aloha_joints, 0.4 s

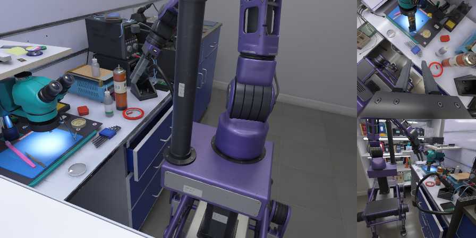R joints -13 11 49 125 33 40 89, 133 406 976, -33 40 -86, 80 61 -2, 27. Torso joints 65. Camera -591 -22 1333, 80 28 -53, 36 -93 6
[-0.226, 0.199, 0.852, 2.188, 0.572, 0.700, 1.560, 0.34, 0.065]

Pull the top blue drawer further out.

[-0.472, 0.304, 0.643, 2.304, 0.350, 0.359, 1.941, 0.00, 0.065]
